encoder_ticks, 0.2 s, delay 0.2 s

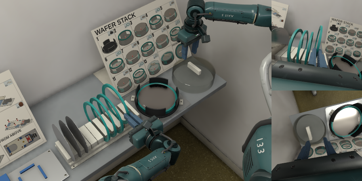R joints 100 51 -98 79 -83 91 -139, 536 -333 1041, 1 1 -100, 24 97 1, 44. L joints 89 26 -123 113 -15 -76 -61, 547 39 1011, 96 -25 -12, -25 -97 0, 6. Torso joints 430. Base. Camera 83 564 1920, 42 -52 -74, -79 -61 -2
3190,2624,932,2944,1099,3080,470,44,3062,2342,653,3339,1873,1186,1352,6,430,0,0,2048

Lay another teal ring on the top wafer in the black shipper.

3190,2624,932,2944,1098,3080,471,44,3171,2387,730,3416,2011,1211,1323,0,430,0,0,2048
